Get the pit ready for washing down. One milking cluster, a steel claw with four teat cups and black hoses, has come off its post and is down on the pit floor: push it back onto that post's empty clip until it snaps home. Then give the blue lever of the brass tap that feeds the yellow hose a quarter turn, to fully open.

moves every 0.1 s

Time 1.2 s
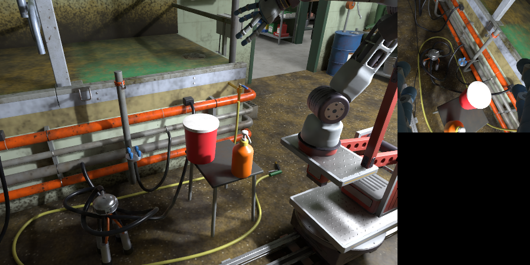C529 R539545532421556526504461592126t518426647i518574647m482574647r482426647e681525521

hold
B503500500
B509500500
B518500500
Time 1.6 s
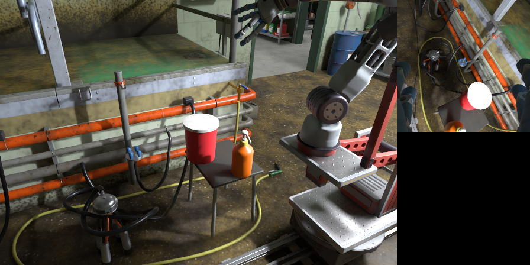C529 R537545531421556526504461592126t518426647i518574647m482574647r482426647e680525520

B528500500
B538500500
B546500500
B552500500
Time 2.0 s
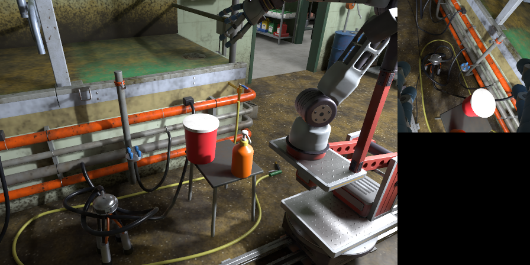C529 R521545523421556526504461592126t518426647i518574647m482574647r482426647e666525514

B558500500
B563500500
B566500501
B569500501
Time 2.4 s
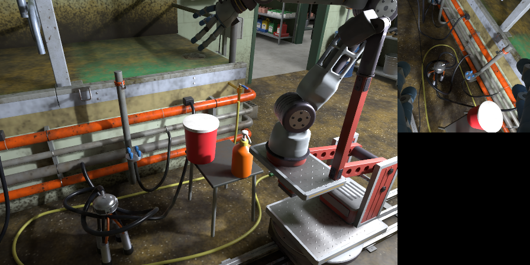C529 R500545513421556526504461592126t518426647i518574647m482574647r482426647e642525503

B570500500
B570500500
B568500500
B566500500
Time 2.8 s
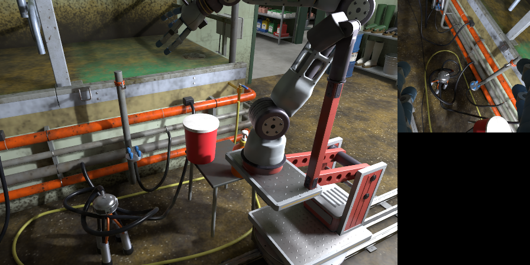C529 R470545499421556526504461592126t518426647i518574647m482574647r482426647e615525490

B562500500
B557500500
B550500500
B543500500
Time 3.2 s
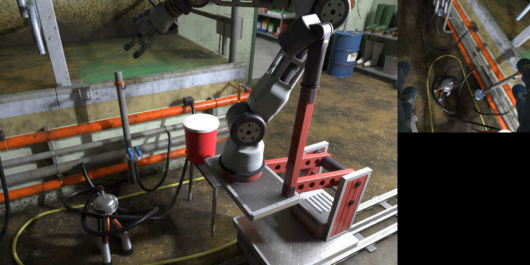C529 R448545489421556526504461592126t518426647i518574647m482574647r482426647e592525479

B535500500
B526500500
B517500501
B508500501
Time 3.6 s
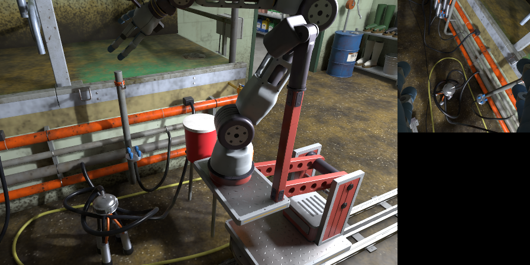C529 R439545484421556526503461592126t518426647i518574647m482574647r482426647e582525474

hold
hold
hold
hold
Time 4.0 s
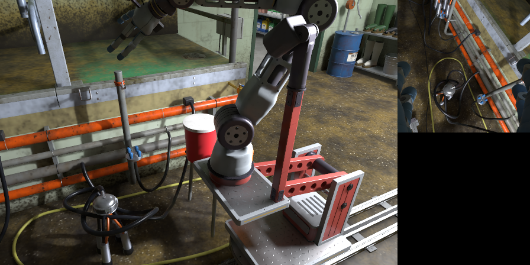C529 R439545484421556526503461592126t518426647i518574647m482574647r482426647e581525474

R493508502498501498500
R485517503496502496500
R485517503497502496500
R493508502
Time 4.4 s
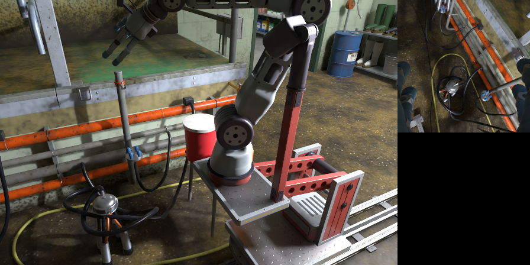C529 R434550485424560526504465593126t518426647i518574647m482574647r482426647e576522472

R499502501499501499500
hold
R500500500500500500500
hold
R500500498
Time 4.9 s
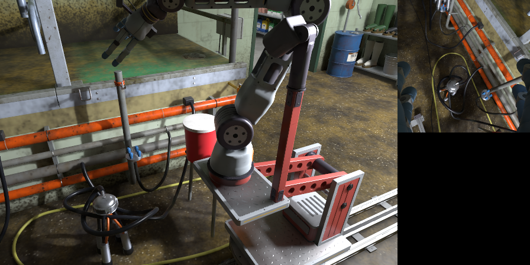C529 R434550485425560526504465594126t518426647i518574647m482574647r482426647e575521472

R497502488500497499500
R493506477499493498500
R486514468497491497500
R480523464495492495500
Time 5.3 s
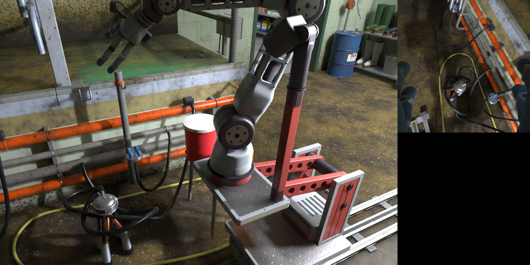C529 R430555474425564517494468594126t518426647i518574647m482574647r482426647e572520475

R474533466494494492500
R471540471493496491500
R469546484492501490500
R470550498491505490500
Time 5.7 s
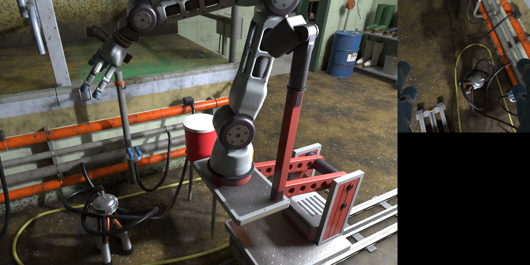C529 R417573465434575508489479597126t518426647i518574647m482574647r482426647e554514474

R471552513491509490500
R473553524491512490500
R476554533491514490500
R480555538491516490500
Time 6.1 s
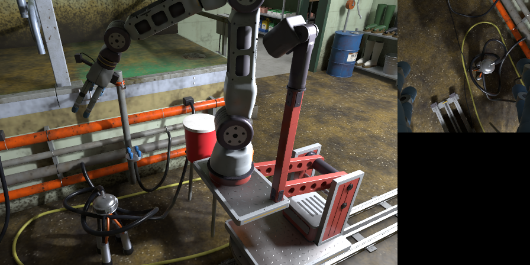C529 R407596476448585508505494600126t518426647i518574647m482574647r482426647e531511470

R484556541491517491500
R487557542492517492500
R488557546493517495500
R488557548494518497500
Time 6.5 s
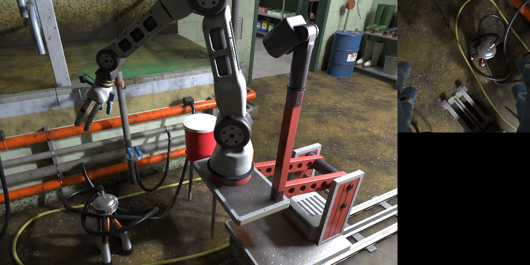C529 R401621495459591508530505595126t518426647i518574647m482574647r482426647e508514474

R490556548496517498500
R491554546497516499500
R491551541497514499500
R491550536497513499500
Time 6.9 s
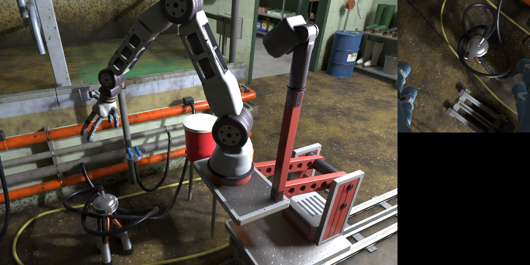C529 R397644514463592512550509586126t518426647i518574647m482574647r482426647e488521483

R491549530497512499500
R491549525498510498500
R489549519498508498500
R487550514497508498500
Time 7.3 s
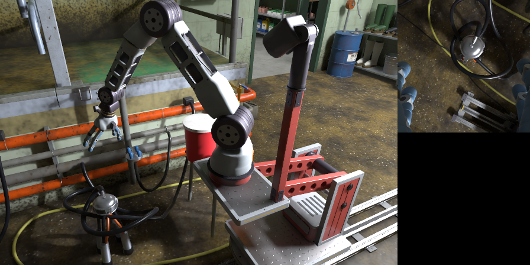C529 R393663523467594513561511578126t518426647i518574647m482574647r482426647e470532493

R487551512496508497500
R487551512497508496500
R488551511497507496500
R488552510496507496500
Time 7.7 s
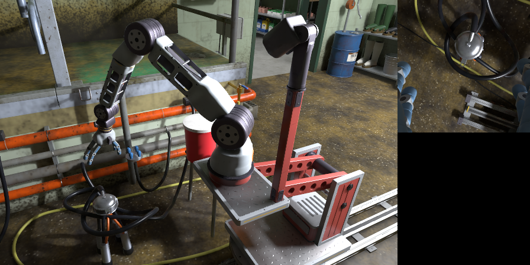C529 R387688529475596510572511569126t518426647i518574647m482574647r482426647e455548501

R488552510496508496500
R489552510496509495500
R490552510496508494500
R490552510496508494500
